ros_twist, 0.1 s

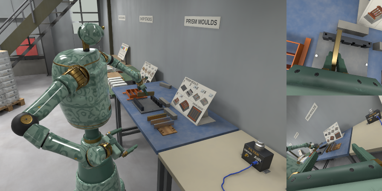R 313 -348 240, 60 80 -7, 72 -58 -39, 110. L 361 568 105, 44 19 -88, 42 -91 1, 14. Base. Camera 449 -1136 807, -6 92 -39, 100 7 0

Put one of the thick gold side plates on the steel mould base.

right_twist: {linear: {x: -0.002, y: 0.003, z: 0.002}, angular: {x: 0.00, y: 0.00, z: 0.00}}
right_gripper: {position: 0.110}
left_twist: {linear: {x: 0.000, y: 0.000, z: 0.000}, angular: {x: 0.00, y: 0.00, z: 0.00}}
left_gripper: {position: 0.000}
cmd_vel: {linear: {x: -0.023, y: 0.047}, angular: {z: 0.07}}
